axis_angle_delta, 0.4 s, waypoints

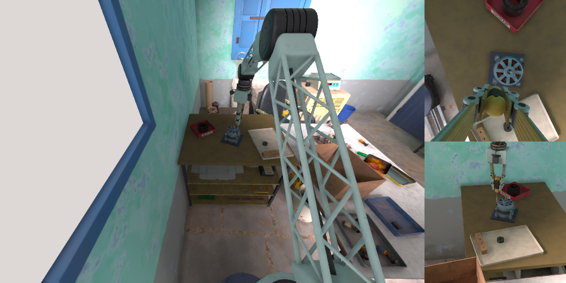R 999 26 234, 1 0 -100, 90 -44 1, 29. Base. Camera 64 211 837, 75 1 -66, 1 -100 0

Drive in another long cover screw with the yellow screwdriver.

position: -0.5 1.2 0.8; rotation: 0.00 0.01 1.00 38.6; gripper: 0.0
base: 0.0 0.0 0.0
